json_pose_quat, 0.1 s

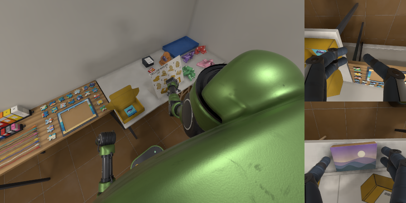R 479 -606 23, 0 1 -100, -7 100 1, 105, tips 0 -61 146, 12 60 147, -12 60 147. L 420 117 142, 38 -20 -90, 16 98 -15, 32, tips 0 25 145, 12 -24 147, -12 -24 146. Base. Camera 87 -42 949, 40 -30 -86, -59 -80 0
{"right": {"position": [0.479, -0.606, 0.023], "rotation": [0.001, 0.035, -0.999, -0.003], "gripper": 0.105, "thumb": [0.000, -0.061, 0.146], "index": [0.012, 0.060, 0.147], "middle": [-0.012, 0.060, 0.147]}, "left": {"position": [0.420, 0.117, 0.142], "rotation": [0.203, 0.063, 0.973, -0.088], "gripper": 0.032, "thumb": [0.000, 0.025, 0.145], "index": [0.012, -0.024, 0.147], "middle": [-0.012, -0.024, 0.146]}, "base": [0.000, 0.000, 0.000]}

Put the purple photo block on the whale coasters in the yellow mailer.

{"right": {"position": [0.479, -0.606, 0.019], "rotation": [0.000, 0.035, -0.999, -0.002], "thumb": [0.000, -0.062, 0.146], "index": [0.012, 0.061, 0.147], "middle": [-0.012, 0.061, 0.147]}, "left": {"position": [0.420, 0.118, 0.142]}}
